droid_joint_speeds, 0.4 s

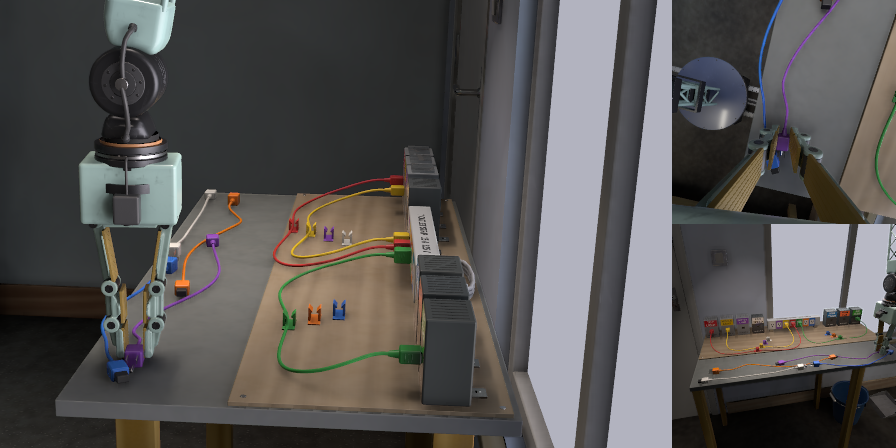R joints -4 49 141 0 -10 87, 509 33 833, -1 0 -100, 99 12 0, 21. Torso joints 222. Base. Camera 820 -1160 1330, -4 96 -27, 100 5 3

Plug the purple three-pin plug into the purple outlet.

[-0.05, -0.20, -0.07, -0.01, 0.27, -0.09, 1.00, 0.000, -0.001, 0.000, 0.000]
